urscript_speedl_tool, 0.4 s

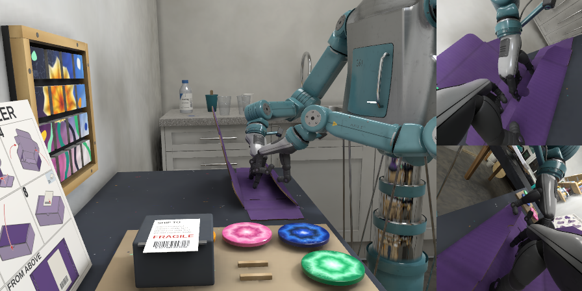R 100 306 1058, -22 98 0, 3 0 -100, 55, tips 14 -1 124, 13 94 125, 7 43 73. L 133 284 970, -14 99 7, 88 16 -46, 28, tips 16 -17 106, 16 -78 108, 6 -43 74. Base. Camera 322, 0 18 98, 100 2 0

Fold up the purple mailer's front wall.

speedl(in_tool([0.000, 0.000, 0.000, 0.00, 0.00, 0.00]), a=5) # right
rq_move(108) # right
set_thumb([0.000, 0.000, 0.000]) # right
set_index([0.000, 0.000, 0.000]) # right
set_middle([0.000, 0.000, 0.000]) # right
speedl(in_tool([0.051, 0.084, -0.042, 0.00, 0.00, 0.00]), a=5) # left
rq_move(179) # left
set_thumb([0.000, 0.002, 0.000]) # left
set_index([0.000, 0.000, 0.000]) # left
set_middle([0.000, 0.000, 0.000]) # left
set_base([0.000, 0.000, 0.000])
